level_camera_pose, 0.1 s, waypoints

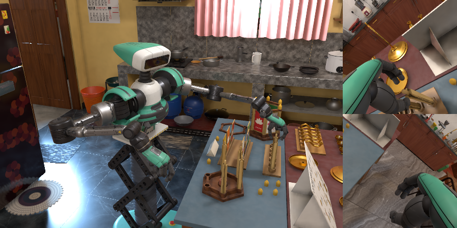R -51 700 989, 0 100 0, 95 0 -31, 34, tips 15 22 124, 24 71 125, 6 71 125, -10 40 66, -21 39 60. L 558 792 1467, 4 100 2, -97 4 23, 38, tips 15 -20 124, 24 -73 126, 6 -73 125, -10 -41 66, -22 -39 60. Base. Camera 1031, -1 40 92, 100 2 0
R487675497500600500595500469034t500500500i500500500m500500500r500500500l500500500 L640698617504600502403504523038t500500500i500500500m500500500r500500500l500500500 B500500500

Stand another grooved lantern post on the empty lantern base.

R487675497500600501595500470035t500499501l500500499 L640704617505600502403505523038l500500498
